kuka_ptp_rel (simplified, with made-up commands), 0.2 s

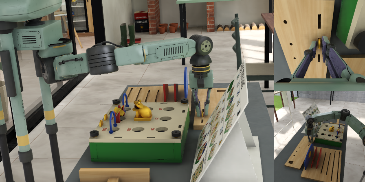R joints 50 104 -92 89 -76 88 127, 783 -48 39, 0 0 -100, -100 -2 0, 14. Torso joints 564. Base. Camera 876 -1640 611, -20 94 -29, 98 18 -7

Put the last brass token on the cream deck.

PTP_REL {A1 0.00, A2 -0.14, A3 -0.15, A4 0.06, A5 -0.13, A6 -0.17, A7 0.03}
GRIP(0.0)
